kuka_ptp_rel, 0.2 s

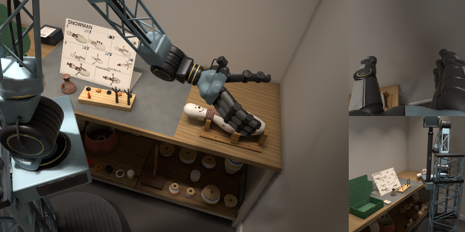R joints 22 5 20 139 -128 57 -104, 651 -206 476, 72 -68 -16, -69 -67 -27, 152, tips 0 -92 176, 30 90 178, 0 90 178, -30 90 178. Torso joints 490. Base. Camera 166 -597 961, 35 61 -71, 91 -41 10

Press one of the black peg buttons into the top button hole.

PTP_REL {A1 0.00, A2 0.06, A3 -0.01, A4 -0.04, A5 -0.01, A6 0.00, A7 -0.01}
SET_base({forward 0.0, left 0.0, turn_left 5.55})
